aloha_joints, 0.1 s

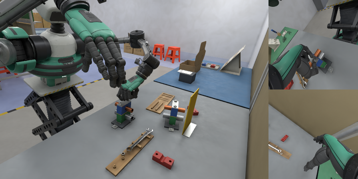R joints 114 43 -67 81 -109 92 -146, 631 -228 360, 0 0 -100, 100 0 0, 96, tips 15 -12 123, 21 106 124, 4 106 125, -13 107 122, -28 104 102. L joints 113 39 -107 90 135 -70 -79, 489 75 109, 0 1 -100, 46 89 1, 11, tips 18 -28 106, 17 -66 108, 6 -44 73, -10 -41 63, -22 -40 56. Torso joints 172. Base. Camera 889 -473 483, -51 76 -42, 81 58 6
[1.978, 0.677, -1.874, 1.564, 2.356, -1.214, -1.377, 0.12, 0.018, -0.028, 0.106, 0.017, -0.066, 0.108, 0.006, -0.044, 0.073, -0.010, -0.041, 0.063, -0.022, -0.040, 0.056, 1.990, 0.753, -1.163, 1.413, -1.904, 1.606, -2.556, 1.00, 0.015, -0.012, 0.123, 0.021, 0.106, 0.124, 0.004, 0.106, 0.125, -0.013, 0.107, 0.122, -0.028, 0.104, 0.102, 0.172, 0.000, 0.000, 0.000]

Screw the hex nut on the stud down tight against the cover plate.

[2.089, 0.815, -1.993, 1.787, 2.246, -0.872, -0.915, 0.12, 0.018, -0.029, 0.106, 0.017, -0.066, 0.108, 0.006, -0.044, 0.075, -0.010, -0.041, 0.065, -0.022, -0.040, 0.057, 1.988, 0.753, -1.164, 1.412, -1.905, 1.604, -2.557, 1.00, 0.015, -0.012, 0.123, 0.021, 0.106, 0.124, 0.004, 0.106, 0.125, -0.013, 0.107, 0.122, -0.028, 0.104, 0.102, 0.173, 0.000, 0.000, 0.000]
